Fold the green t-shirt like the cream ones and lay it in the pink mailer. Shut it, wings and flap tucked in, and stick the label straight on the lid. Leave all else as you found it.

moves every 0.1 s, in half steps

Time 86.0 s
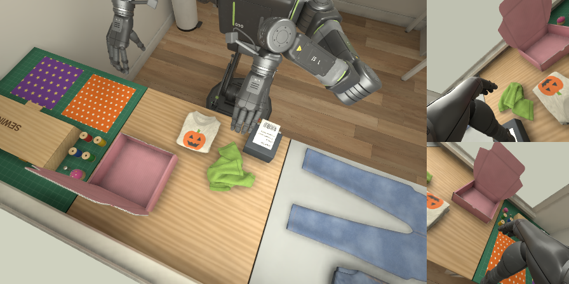C569 R428635380501600499457499410096t515488623i521606624m504606625r487607622l472604602e427576481 L521631321500600499543501590096t515512623i521394624m504394625r487393622l472396602e603618335

R501470498e503448489 L501474498e494486514
R501486498 L501488498e492504508
R499498498 Le490512503
R500500500 L500500500502500499500
R501496502500500500500
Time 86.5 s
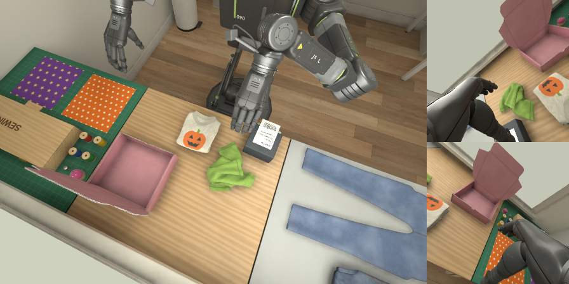C569 R428633379501600499457500410096t515488623i521606624m504606625r487607622l472604602e427569479 L521628320500600500543499590096t515512623i521394624m504394625r487393622l472396602e601618337

hold
hold
L504496501 B501500501
B507500504
B517501510
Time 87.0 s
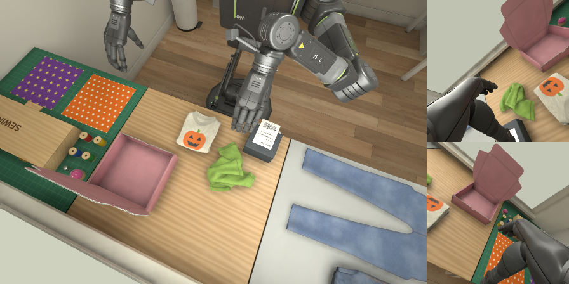C569 R428632378501600499457500410096t515488623i521606624m504606625r487607622l472604602e427569478 L522627319500600500542500591096t515512623i521394624m504394625r487393622l472396602e601617336

B530501517
B541502523
B550502528
R501500494 B556503532
B560503535
